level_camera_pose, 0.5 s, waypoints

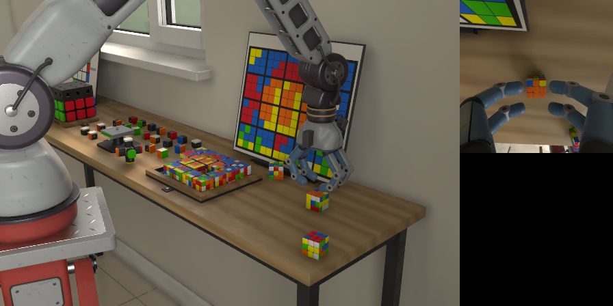R 179 454 1028, 0 100 0, 72 0 -69, 34, tips 19 -25 130, 18 25 130, -18 25 130, -18 -25 131. Base. Camera 1286, -1 34 94, 100 2 0
R545613507500600500572500431034t500500500i500500500m500500500r500500500 B500500500

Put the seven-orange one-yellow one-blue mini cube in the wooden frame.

R545618507500600500572500431034r500499500
